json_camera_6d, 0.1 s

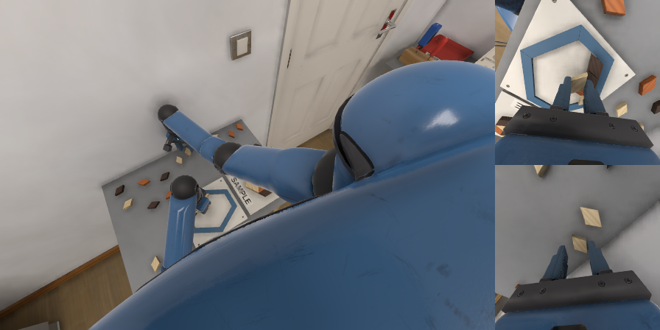R -288 -79 897, 0 47 89, -100 -8 4, 40. L -183 170 756, 0 46 89, -89 -41 22, 26. Base. Camera 809, 0 -46 -89
{"right": {"position": [-0.288, -0.079, 0.897], "rotation": [-0.088, 0.882, -0.463, -0.996, -0.076, 0.045], "gripper": 0.040}, "left": {"position": [-0.183, 0.170, 0.756], "rotation": [-0.465, 0.786, -0.408, -0.885, -0.412, 0.216], "gripper": 0.026}, "base": [0.000, 0.000, 0.000]}

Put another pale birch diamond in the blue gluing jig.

{"right": {"position": [-0.288, -0.078, 0.899], "rotation": [-0.087, 0.883, -0.462, -0.996, -0.075, 0.043], "gripper": 0.040}, "left": {"position": [-0.184, 0.170, 0.757], "rotation": [-0.463, 0.786, -0.409, -0.886, -0.410, 0.216], "gripper": 0.022}, "base": [0.000, 0.000, 0.000]}
